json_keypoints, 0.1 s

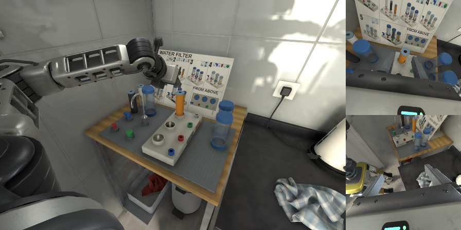R 387 -192 1177, 5 80 -59, 100 0 7, 110. L 500 397 1085, 75 17 -64, 23 -97 0, 46. Base. Head 41 35. Camera 107 57 1308, 62 53 -58, 65 -76 0
{"right": {"points": [381.2, -288.3, 1248.5, 322.0, -191.8, 1172.4, 451.6, -192.1, 1182.0]}, "left": {"points": [410.1, 376.5, 1162.0, 507.2, 365.0, 1084.9, 492.2, 429.6, 1084.9]}, "base": [0.0, 0.0, 0.000], "head": [0.707, 0.617]}

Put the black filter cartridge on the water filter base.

{"right": {"points": [381.2, -288.1, 1248.6, 322.0, -191.6, 1172.4, 451.6, -192.0, 1182.1]}, "left": {"points": [395.1, 400.7, 1167.7, 492.8, 392.9, 1091.0, 475.5, 457.0, 1091.1]}}
